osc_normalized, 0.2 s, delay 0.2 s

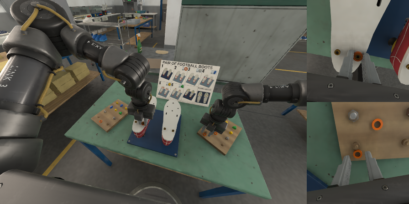R 473 -242 49, 0 0 -100, -51 -86 0, 29. L 406 110 162, 0 0 -100, -10 -99 0, 18. Base. Camera 130 13 593, 70 12 -71, 16 -99 0

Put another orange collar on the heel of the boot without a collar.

[0.000, 0.002, -0.028, 0.000, 0.000, 0.000, 0.47, 0.000, 0.000, 0.000, 0.000, 0.000, 0.000, 0.99, 0.000, 0.000, 0.000]
